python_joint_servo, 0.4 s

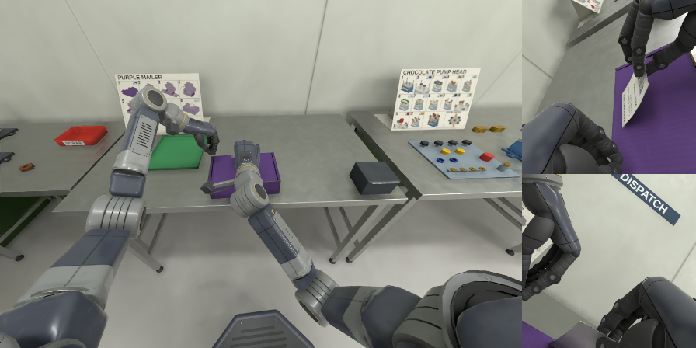R joints -26 28 -13 100 -45 -57 41, 591 10 952, 74 1 -67, 67 -2 74, 0, tips 15 41 123, 21 51 125, 4 53 125, -12 49 121, -27 50 109. L joints 14 74 -26 47 62 -92 -51, 650 123 933, 2 -6 -100, -39 92 -7, 0, tips 15 -42 124, 21 -52 126, 4 -50 125, -13 -51 122, -27 -52 109. Torso joints 464. Base. Head -6 45. Camera 115 -7 1328, 71 -7 -70, -10 -99 0
right.servo_j([-0.449, 0.481, -0.231, 1.754, -0.786, -1.001, 0.714])
right.gripper.move(0.000)
right.move_thumb(0.015, 0.041, 0.123)
right.move_index(0.021, 0.051, 0.125)
right.move_middle(0.004, 0.053, 0.125)
right.move_ring(-0.012, 0.049, 0.121)
right.move_little(-0.027, 0.050, 0.109)
left.servo_j([0.241, 1.292, -0.453, 0.823, 1.089, -1.613, -0.882])
left.gripper.move(0.000)
left.move_thumb(0.015, -0.042, 0.124)
left.move_index(0.021, -0.052, 0.126)
left.move_middle(0.004, -0.050, 0.125)
left.move_ring(-0.013, -0.051, 0.122)
left.move_little(-0.027, -0.052, 0.109)
torso.move(0.464)
base.move(0.000, 0.000, 0.000)
head.move(-0.102, 0.779)

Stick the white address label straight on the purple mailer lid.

right.servo_j([-0.466, 0.362, -0.247, 1.783, -0.878, -0.964, 0.809])
right.move_thumb(0.017, 0.050, 0.120)
right.move_index(0.020, 0.044, 0.122)
right.move_middle(0.004, 0.049, 0.123)
right.move_ring(-0.012, 0.050, 0.121)
left.servo_j([0.052, 1.353, -0.487, 0.676, 1.061, -1.553, -0.897])
left.move_thumb(0.016, -0.044, 0.123)
left.move_index(0.021, -0.048, 0.124)
head.move(-0.100, 0.778)
